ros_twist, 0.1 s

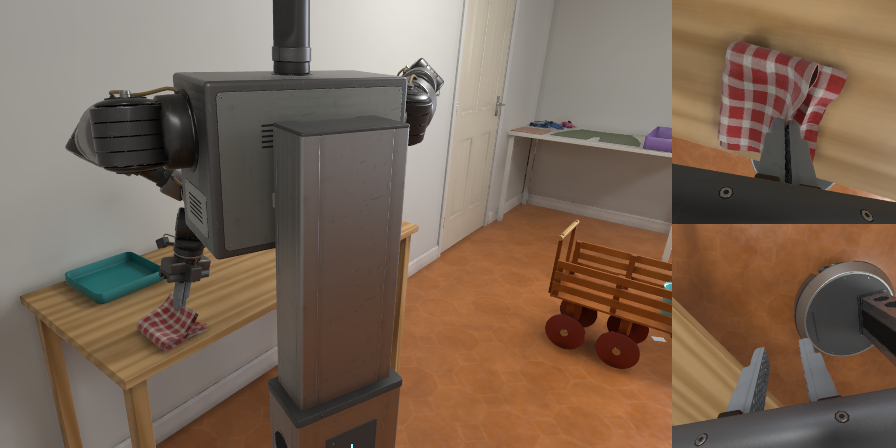R 284 -318 163, 0 6 -100, -100 4 0, 30. L 375 149 67, 1 23 -97, 29 -93 -22, 2. Base. Camera -717 381 692, 79 -49 -36, -52 -85 3

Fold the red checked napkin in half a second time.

right_twist: {linear: {x: 0.000, y: 0.000, z: 0.000}, angular: {x: 0.00, y: 0.00, z: 0.00}}
right_gripper: {position: 0.030}
left_twist: {linear: {x: 0.008, y: -0.020, z: -0.039}, angular: {x: 0.14, y: 0.04, z: 0.00}}
left_gripper: {position: 0.001}
cmd_vel: {linear: {x: 0.000, y: 0.000}, angular: {z: 0.00}}
